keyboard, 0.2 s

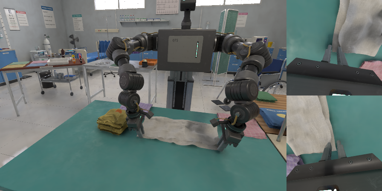R -10 472 666, 25 96 14, -25 20 -95, 19. L 342 473 576, -14 96 25, 28 -20 94, 18. Base. Camera 1277, 0 37 93, 100 0 0

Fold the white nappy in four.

R> d3 r15 k3 j1 L> a3 r15 w2 k3 j1
